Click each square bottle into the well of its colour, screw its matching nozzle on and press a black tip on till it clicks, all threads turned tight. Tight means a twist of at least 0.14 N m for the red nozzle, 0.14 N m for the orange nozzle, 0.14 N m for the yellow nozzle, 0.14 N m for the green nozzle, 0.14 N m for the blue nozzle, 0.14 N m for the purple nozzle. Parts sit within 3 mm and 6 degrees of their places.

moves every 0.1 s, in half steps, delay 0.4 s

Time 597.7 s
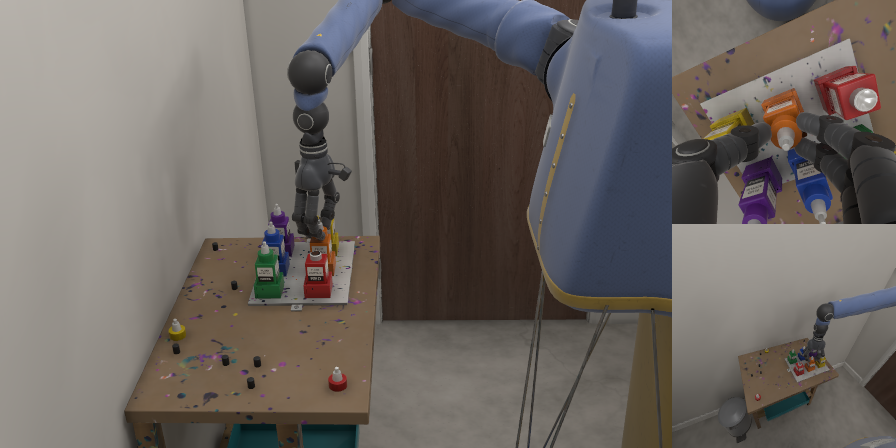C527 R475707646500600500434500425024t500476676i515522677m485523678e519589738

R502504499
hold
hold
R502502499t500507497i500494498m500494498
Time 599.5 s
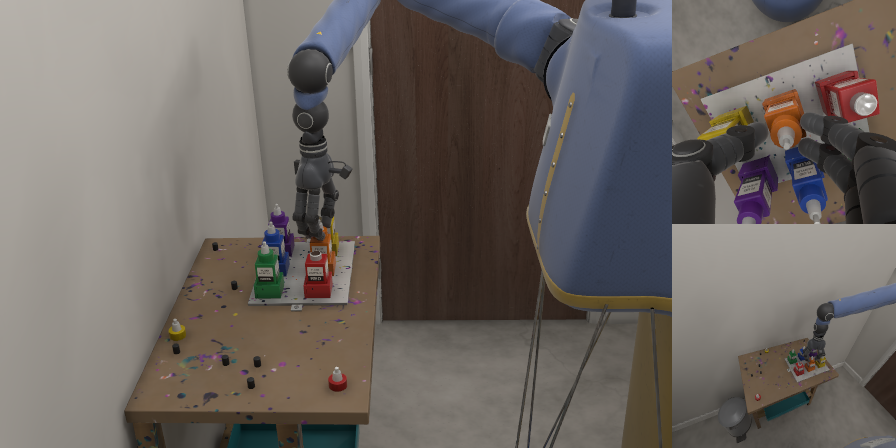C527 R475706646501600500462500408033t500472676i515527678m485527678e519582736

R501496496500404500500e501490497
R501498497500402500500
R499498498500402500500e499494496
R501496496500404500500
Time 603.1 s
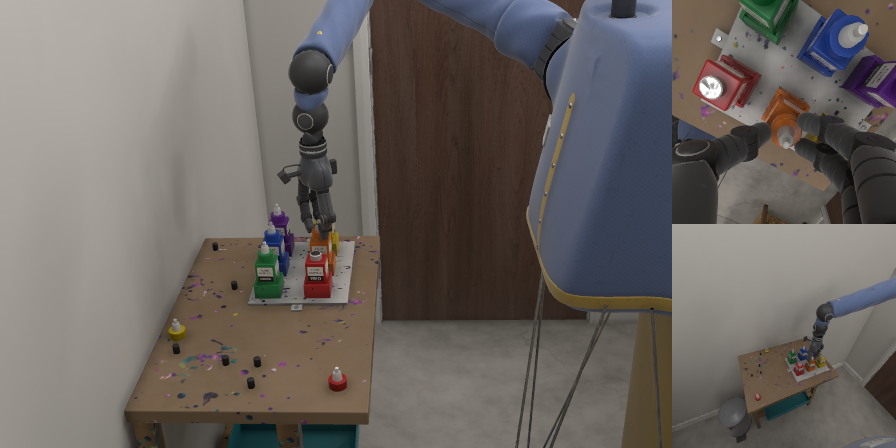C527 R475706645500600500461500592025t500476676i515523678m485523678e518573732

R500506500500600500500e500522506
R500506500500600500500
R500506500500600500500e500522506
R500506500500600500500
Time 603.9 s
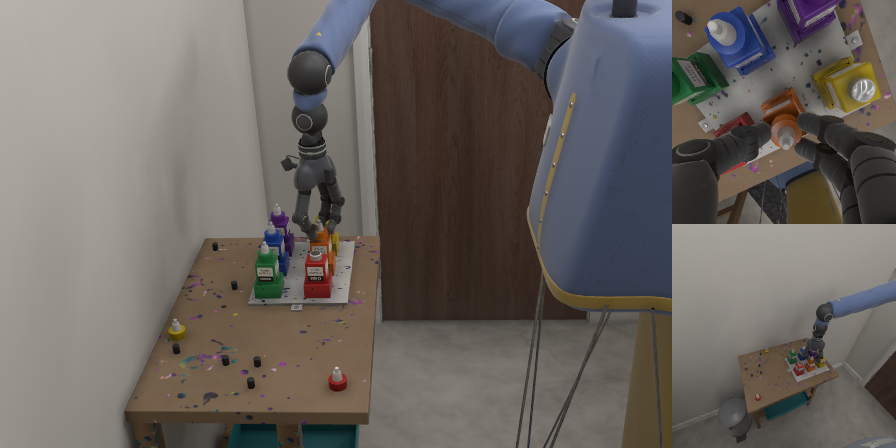C527 R474707645500600500574500567024t500476676i515523678m485522678e518579734

R503506501500600500500
R503506501500600500500e502518508
R503506501500600500500
R504506501502600499500e499516504
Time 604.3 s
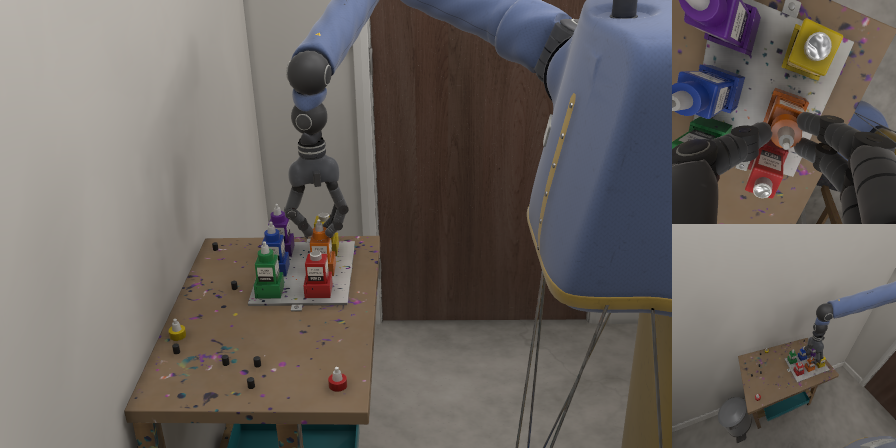C527 R474707646500600500599500511024t500476676i515523678m485522678e518581735

R504506501502600499500
R504506501500598500500e504516507
R504506501500600500500
R506506500500600500500
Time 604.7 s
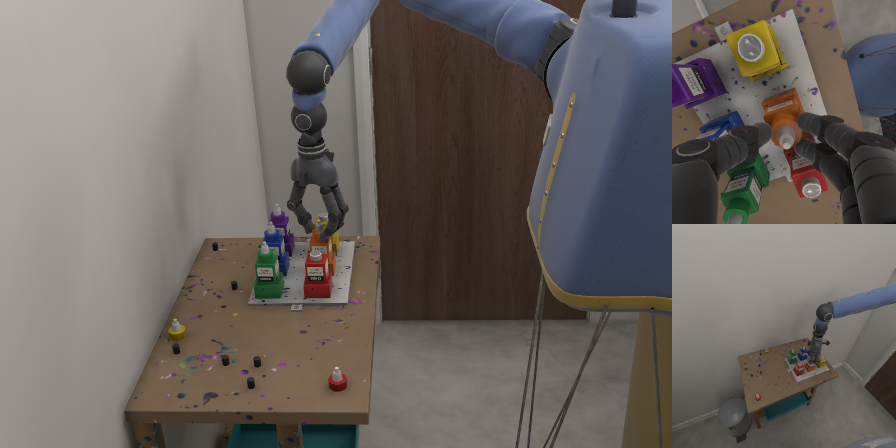C527 R474707646500600500576500435024t500476676i515523678m485522678e518583736

R506506498500600500500e502516506
R506506498502600499500
R506506498502600499500
R506506498500600500500e505518509
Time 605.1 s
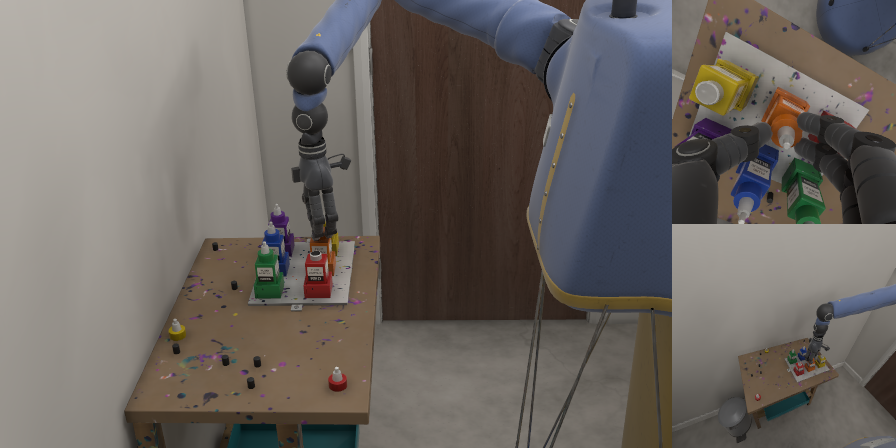C527 R474707646500600500515500401024t500476676i515523678m485522678e519586737

R504506499500600500500
R503506497500596500500e499492498
R503506497500590500500e501478496
R503506497500566500500
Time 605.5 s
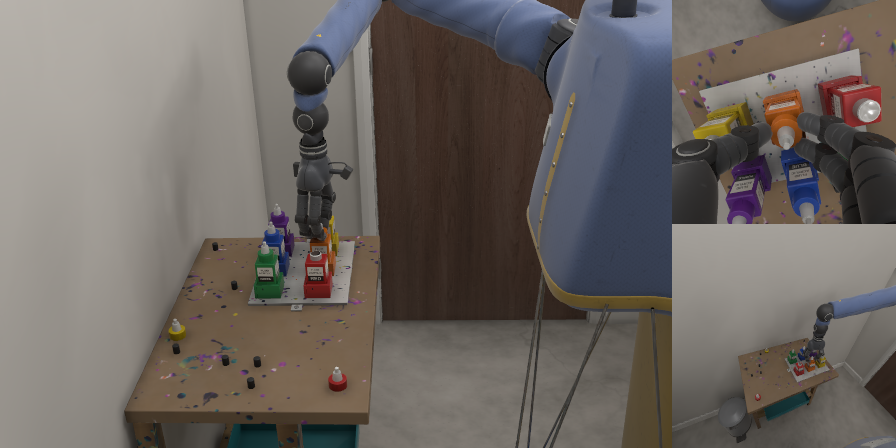C527 R475707646500600500446500416024t500476676i515523678m485522678e519588738

R504506499499534498500
hold
hold
R503502497t500510497i500492498m500492498
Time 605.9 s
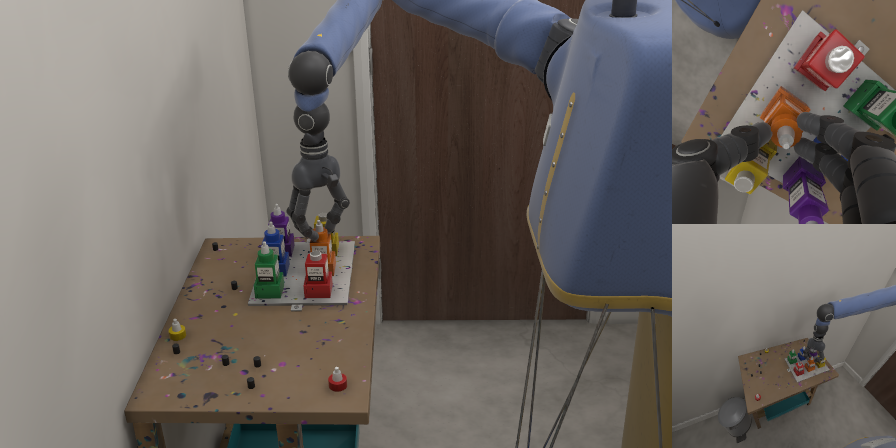C527 R475707646500600500406499467024t500476676i515523678m485522678e519585737

R503500497502498499500t500503499i500497499m500497499
R501498497500488500500t500499500i500501500m500501500
R501496497500476500500t500498500i500502500m500502500
R502496499500462500500t500497500i500503500m500503500e503494501
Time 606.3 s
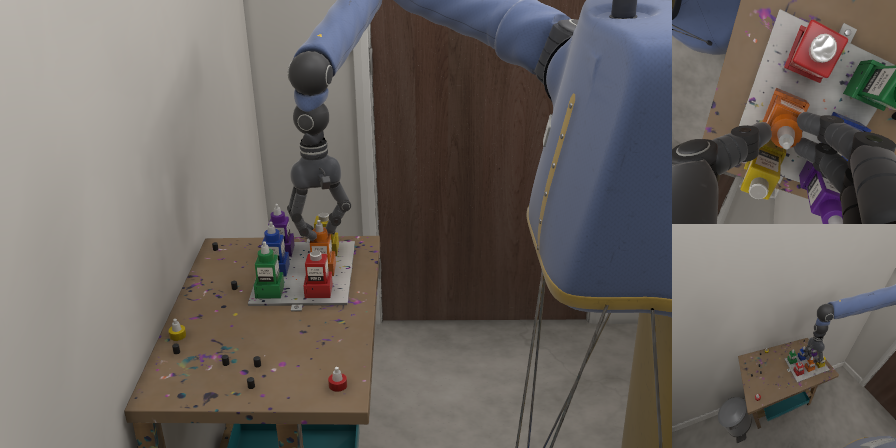C527 R475707646500600499403500475024t500476676i515523678m485522678e519585737

R502496499500450500500t500497500i500503500m500503500
R501496497500430500500m500503500
R502498499500414500500i500502500e502494499
R500498500501404502500t500499500m500502500
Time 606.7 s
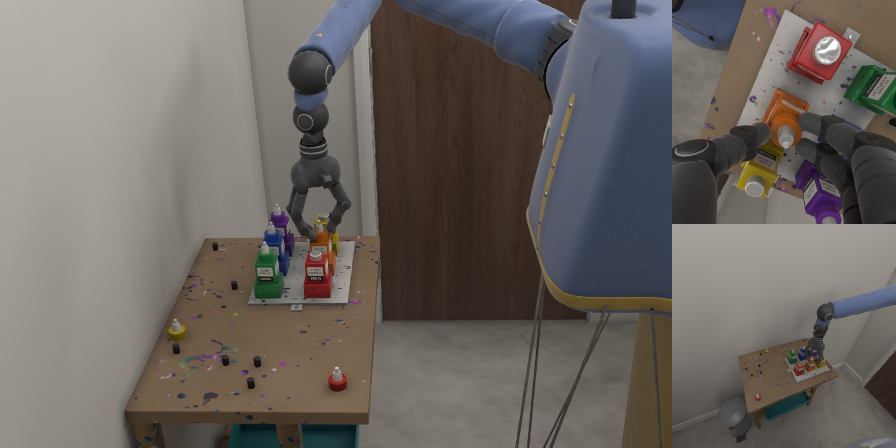C527 R475707646500600500407500464028t500474676i515525678m485524678e519584737

R500498500501404502500
R502498499500404500500e501494497
R499496498500404500500
R499496496500404500500e501488496
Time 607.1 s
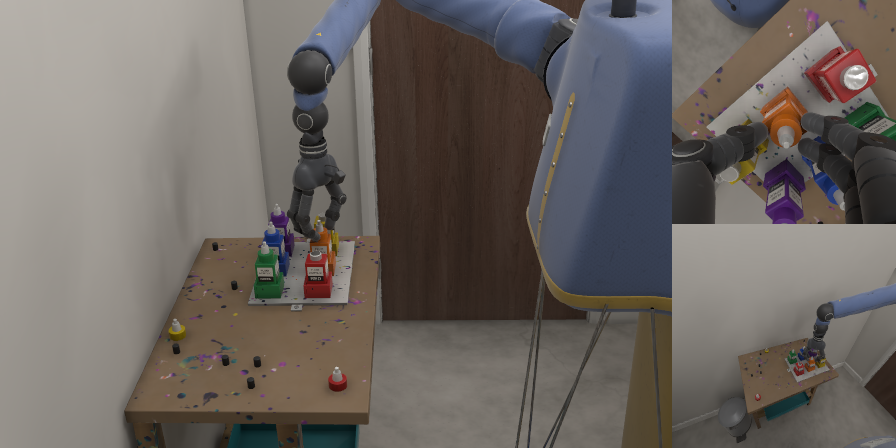C527 R475707646501600500432500426033t500471676i515527678m485527678e519583736

R501498496500404500500
R501498497501404502500
R499498498501404502500e502490499
R499498498500402500500
